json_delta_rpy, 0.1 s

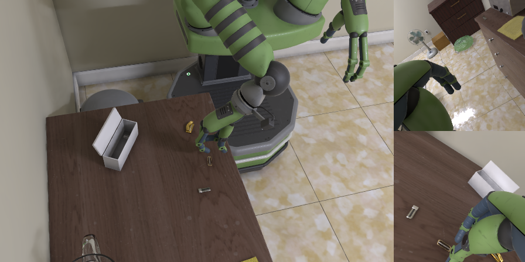R 638 -317 42, 0 1 -100, -11 -99 -1, 14, tips 17 21 147, 15 66 144, 5 34 83. L 577 -16 247, 0 0 -100, -100 0 0, 118, tips 15 27 141, 23 -110 144, 6 -110 144. Camera 1190 -554 866, -59 19 -78, 25 97 5

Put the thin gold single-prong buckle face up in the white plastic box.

{"right": {"position": {"x": -0.5, "y": -0.1, "z": -0.9}, "grip": 0.11, "thumb": {"thumb_x": 0.3, "thumb_y": 1.6, "thumb_z": 0.2}}}
